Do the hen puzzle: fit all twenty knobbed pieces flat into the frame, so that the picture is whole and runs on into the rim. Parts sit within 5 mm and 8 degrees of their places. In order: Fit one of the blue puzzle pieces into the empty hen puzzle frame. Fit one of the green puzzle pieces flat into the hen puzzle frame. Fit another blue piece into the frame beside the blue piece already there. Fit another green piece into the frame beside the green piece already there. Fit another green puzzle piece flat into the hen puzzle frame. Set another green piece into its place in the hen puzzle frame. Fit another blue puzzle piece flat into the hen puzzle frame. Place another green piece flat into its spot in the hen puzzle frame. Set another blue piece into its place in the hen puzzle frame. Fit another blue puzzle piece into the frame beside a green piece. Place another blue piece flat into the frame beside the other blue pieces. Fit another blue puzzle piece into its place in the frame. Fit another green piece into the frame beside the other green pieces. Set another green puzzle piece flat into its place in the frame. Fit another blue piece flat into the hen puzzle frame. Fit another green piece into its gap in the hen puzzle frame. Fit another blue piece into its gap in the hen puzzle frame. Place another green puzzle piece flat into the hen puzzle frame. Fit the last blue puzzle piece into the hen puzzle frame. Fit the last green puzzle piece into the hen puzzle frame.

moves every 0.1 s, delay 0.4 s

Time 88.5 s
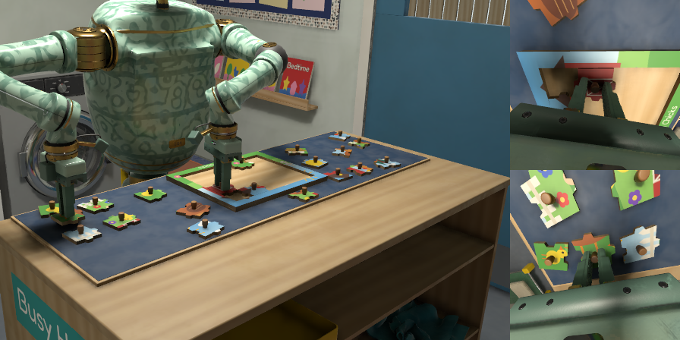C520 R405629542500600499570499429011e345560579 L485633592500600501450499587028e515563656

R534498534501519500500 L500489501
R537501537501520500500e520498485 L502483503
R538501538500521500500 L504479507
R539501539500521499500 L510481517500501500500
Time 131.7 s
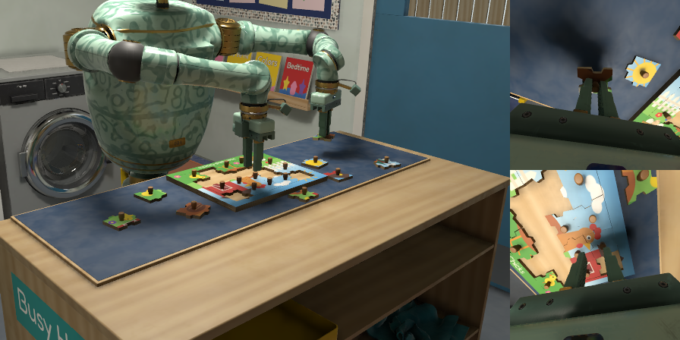C520 R498619591500600499560499420029e429553572 L553621671501600501434502425011e555563743

R446502465 L461501470500541500500
R446501465 L461501470500541500500
R446501465 L462501471500541501500
R446502465500499500500 L462501471500541501500
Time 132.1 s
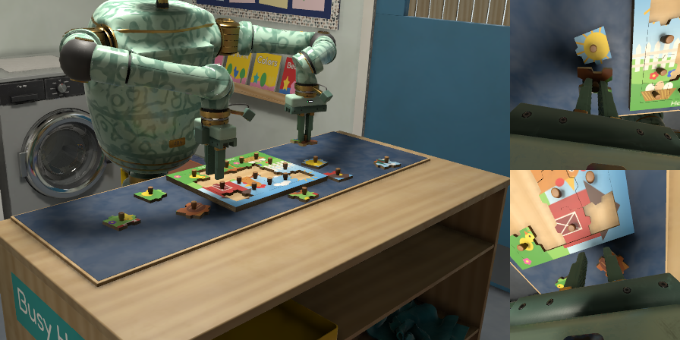C520 R476619575500600499561499421029e405551564 L537621657501600501402501478011e557563726

R447502466 L463501471500540501500
R449502468 L464502472500538501500
R458505473 L470506476499532501500
R468509479 L477511482499525500500
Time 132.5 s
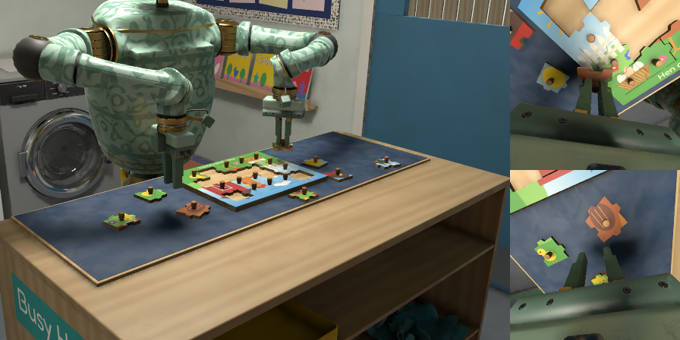C520 R454619558500600499562499421029e382551564 L521621643501600501408501539011e555561706

R480512487 L486516489499516500500
R490514494500499501500 L493517495500508500500
R496512498 L498515499
R499508500 L500510500
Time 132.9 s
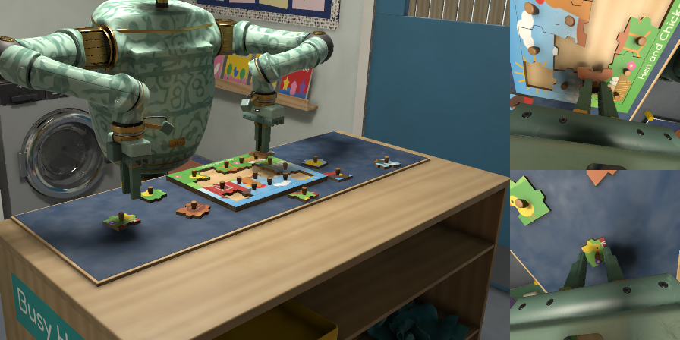C520 R436621546501600500562499421029e368553567 L508623632500600500437500578011e549559691

R500505501 L500506501
hold
hold
hold
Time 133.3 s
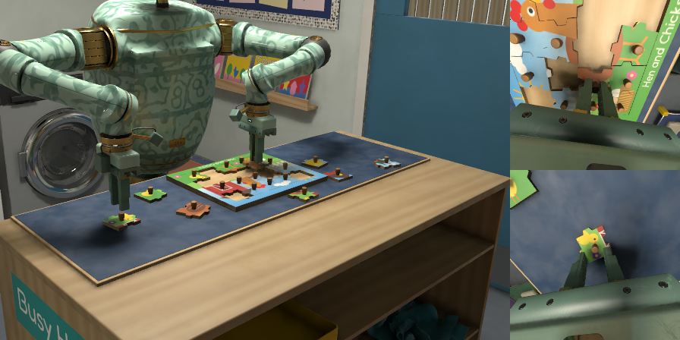C520 R433626544500600500563500422029e367555567 L506629631500600501443500582011e548563688

R500505500 L500501500
R500511500 L500502500
R500514501 L500504500
R500513501 L500505500
R500510500 L500505500
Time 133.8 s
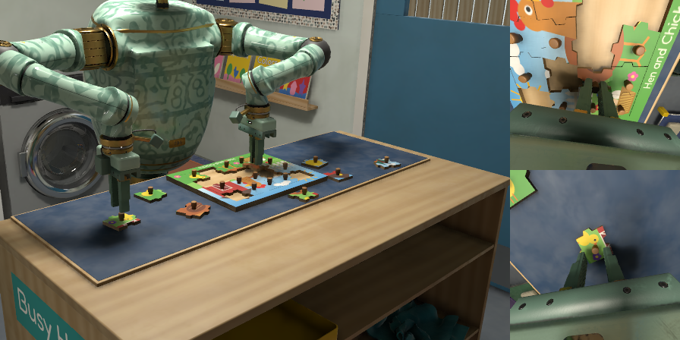C520 R433627544500600500563500422029e367555567 L506630631500600500443500582011e548563689

R500507500500500500471 L500506501
L500505501
L500504501
hold
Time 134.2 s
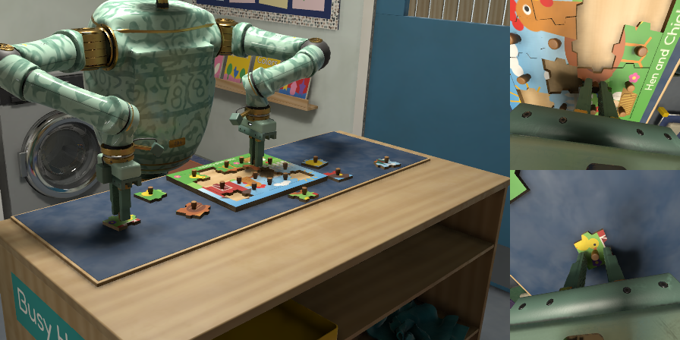C520 R433632544500600500563500422029e368556567 L506631631500600501443500582011e548563688

hold
hold
hold
hold
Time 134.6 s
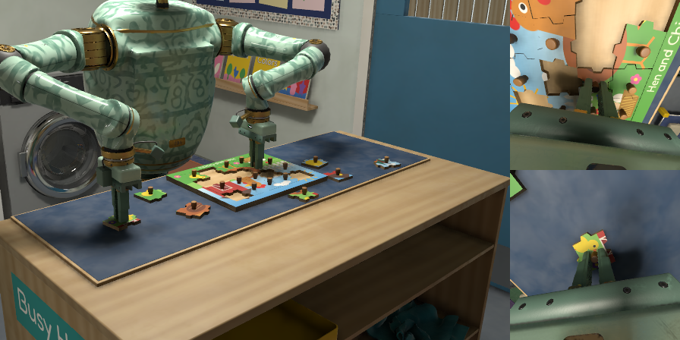C520 R434633544500600500563500422012e368557567 L506633631500600500443500582011e548564689

R499494501 L499501500500500500517
R500487501
R502479502 L500500501
R504475506500501500500 L500498501
R511477515500502500500 L500494501
R520484525500502500500 L500489501
R529492536500502500500 L503483501
